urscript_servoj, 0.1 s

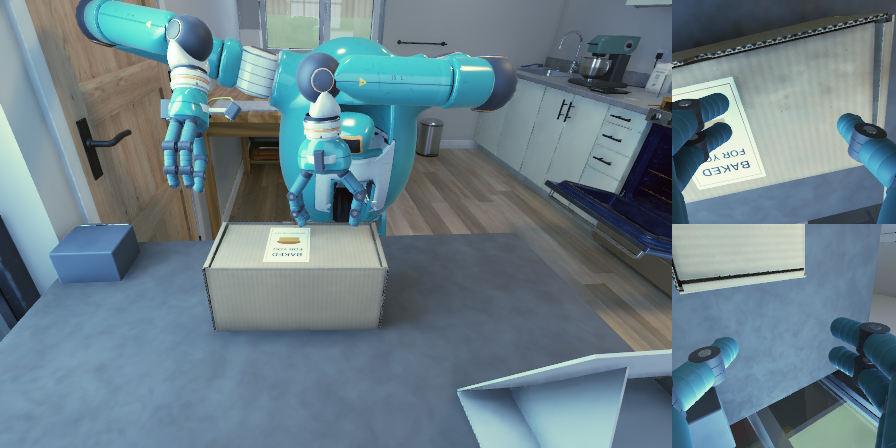R joints 103 104 -80 136 84 -69 61, 417 -320 250, 50 -2 -87, 87 -3 50, 65, tips 0 -42 146, 12 40 147, -12 41 147. L joints 107 19 -73 82 92 -95 -22, 423 -89 181, 6 8 -100, 29 95 9, 76, tips 0 47 146, 12 -46 147, -12 -46 146. Torso joints 473. Base. Camera 988 -137 498, -86 10 -50, 9 100 4
servoj([1.8002, 1.8211, -1.3973, 2.3752, 1.4623, -1.2070, 1.0679]) # right
rq_move(123) # right
set_thumb([0.000, -0.042, 0.146]) # right
set_index([0.012, 0.040, 0.147]) # right
set_middle([-0.012, 0.041, 0.147]) # right
servoj([1.8636, 0.3322, -1.2679, 1.4370, 1.6051, -1.6657, -0.3770]) # left
rq_move(101) # left
set_thumb([0.000, 0.047, 0.146]) # left
set_index([0.012, -0.046, 0.147]) # left
set_middle([-0.012, -0.046, 0.146]) # left
set_torso([0.473])
set_base([0.000, 0.000, 0.0000])

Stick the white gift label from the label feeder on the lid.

servoj([1.7990, 1.8203, -1.3983, 2.3750, 1.4615, -1.2056, 1.0680]) # right
rq_move(122) # right
set_index([0.012, 0.041, 0.147]) # right
servoj([1.8423, 0.3030, -1.3063, 1.4227, 1.5809, -1.6182, -0.3702]) # left
set_index([0.012, -0.047, 0.147]) # left
